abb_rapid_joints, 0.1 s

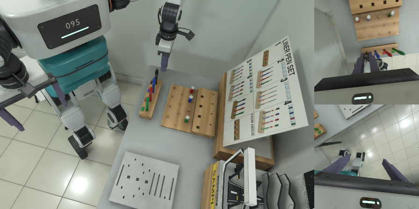R joints -17 133 38 133 -50 73 -123, 297 -224 261, 0 0 -100, 0 -100 0, 128. L joints 113 75 -107 135 -82 90 -85, 316 286 170, 1 0 -100, 58 -82 1, 18. Torso joints 367. Base. Camera 747 -195 817, -38 41 -83, 66 75 7
T_ROB_R: MoveAbsJ [-16.8,132.6,37.7,133.1,-50.2,72.8,-122.6], vmax, fine, tool0;
T_ROB_R: g_MoveTo 128.0;
T_ROB_L: MoveAbsJ [113.4,74.7,-106.6,135.3,-82.2,89.6,-85.2], vmax, fine, tool0;
T_ROB_L: g_MoveTo 17.8;
Set_torso [367.2];
Set_base [0.0,0.0,0.0];

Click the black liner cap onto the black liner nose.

T_ROB_L: MoveAbsJ [113.6,74.8,-105.4,140.0,-80.4,90.1,-80.5], vmax, fine, tool0;
T_ROB_L: g_MoveTo 0.0;
